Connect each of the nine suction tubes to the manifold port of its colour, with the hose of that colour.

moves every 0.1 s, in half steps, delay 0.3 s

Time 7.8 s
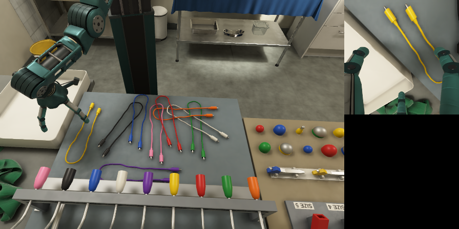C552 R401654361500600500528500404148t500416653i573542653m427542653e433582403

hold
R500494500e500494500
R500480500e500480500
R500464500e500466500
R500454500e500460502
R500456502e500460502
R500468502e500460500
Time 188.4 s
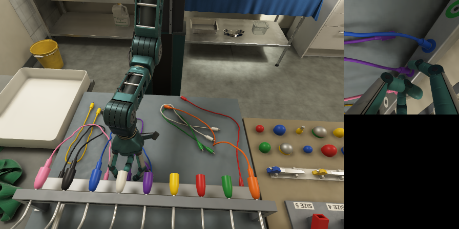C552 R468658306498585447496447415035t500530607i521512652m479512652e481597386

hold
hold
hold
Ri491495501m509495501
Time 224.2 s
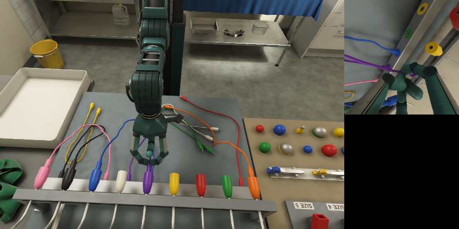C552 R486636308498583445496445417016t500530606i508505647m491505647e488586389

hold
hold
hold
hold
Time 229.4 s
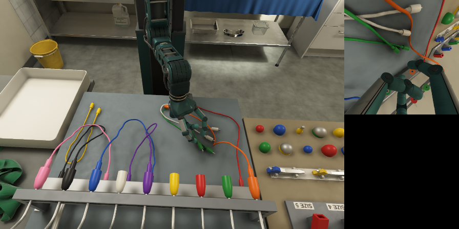C552 R524651339545571446549430449035t500530606i520512652m479512653e488606423

hold
hold
R516496511500490498500
R533492526501480496500
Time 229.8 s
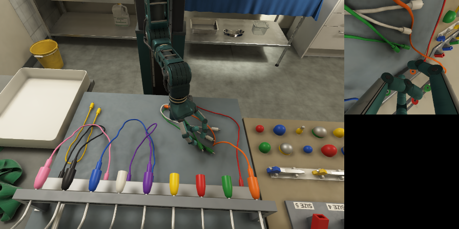C552 R524652338545571446549430449035t500530606i520512652m479512653e488606422

R546490542501472496500
R554496551501470496500
R539522537501478496500
R520544519500488498500
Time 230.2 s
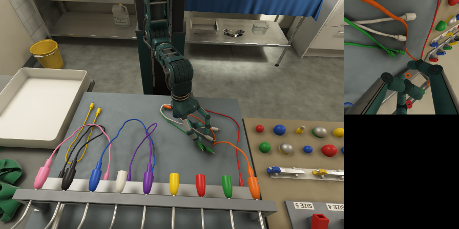C552 R529650342552570451553429453035t500530606i520512652m479512653e487606424

R507534505
R500514500
hold
hold
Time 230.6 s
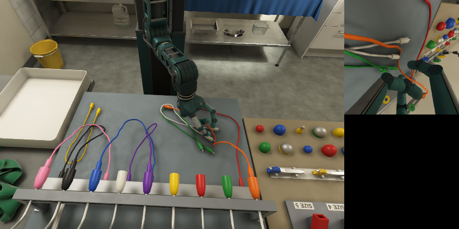C552 R536656349559569459558428461035t500530606i520512652m479512653e486606426

R495512493497498494500
R491526483494498489500
R491536483494498491500
R494540491497500494500
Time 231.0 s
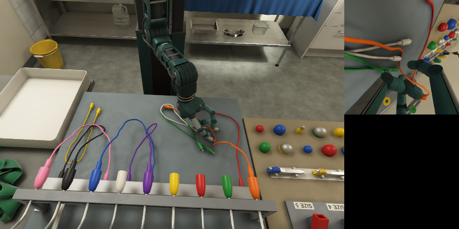C552 R536657349560569459557428462035t500530606i520512652m479512653e486606426

R500532502
R506522513
R512516520
R512508520
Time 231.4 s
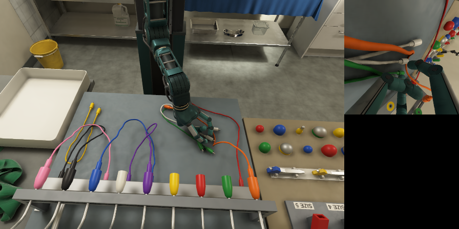C552 R535665346564564458553423464035t500530606i520512652m479512653e487606426

R512494520
R511482514
R502492502
R492508489
